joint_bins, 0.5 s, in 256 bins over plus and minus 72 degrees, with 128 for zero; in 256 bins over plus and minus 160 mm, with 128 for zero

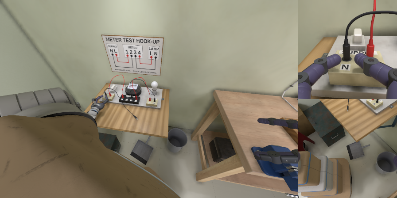R joints 120 47 -103 113 -38 36 -171, 355 -90 399, -6 73 -68, 98 -7 -16, 126, tips 0 -74 146, 0 74 147. L joints -18 21 43 59 -4 28 116, 270 736 66, 79 61 -7, 61 -79 2, 18, tips 0 18 146, 0 -16 146. Torso joints 596. Base. Camera 75 56 647, 52 47 -71, 67 -75 0

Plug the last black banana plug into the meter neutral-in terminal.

128 128 128 128 128 128 128 255 128 128 128 128 128 128 120 113 126 191 133 46 136 28 128 130 129 128 125 130 128 128 128 128
